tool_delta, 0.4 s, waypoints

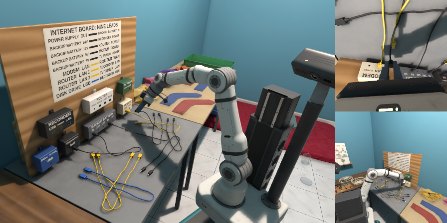R -108 606 1133, -53 85 -1, 2 0 -100, 11. Base. Camera 1457, 5 47 88, 100 -10 0

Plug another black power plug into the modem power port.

R508442509525501539489 B500500500
